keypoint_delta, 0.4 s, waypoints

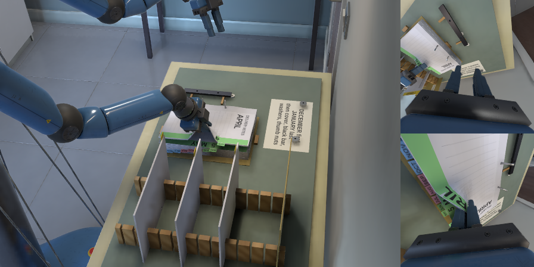R -46 1115 1236, 36 85 38, 19 -47 86, 8. L -3 970 1556, 29 88 -37, 78 0 62, 30. Base. Camera 1214, -4 68 73, 100 6 0

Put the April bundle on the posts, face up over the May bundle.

R501500501495512476505486524 L500500500 B500500500
